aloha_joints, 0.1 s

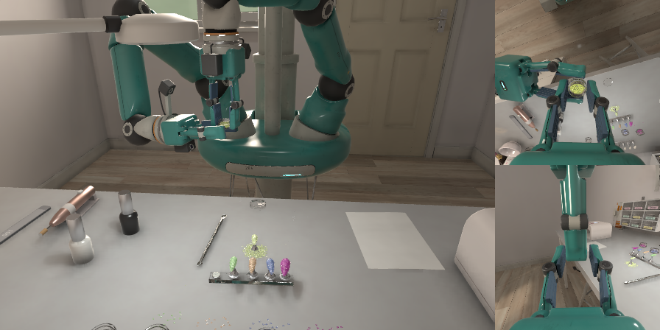R joints 15 39 115 90 78 20, 522 -75 120, 34 93 14, 94 -35 0, 37. L joints -36 53 51 -16 89 18, 522 -72 140, 0 0 -100, 35 94 0, 29. Torso joints 353. Camera 1162 48 331, -91 -11 -41, -11 99 -2
[-0.634, 0.917, 0.888, -0.283, 1.551, 0.317, 0.30, 0.255, 0.675, 2.009, 1.578, 1.362, 0.344, 0.39, 0.353]

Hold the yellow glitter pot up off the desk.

[-0.635, 0.920, 0.877, -0.283, 1.560, 0.315, 0.20, 0.255, 0.675, 2.009, 1.578, 1.362, 0.344, 0.39, 0.353]
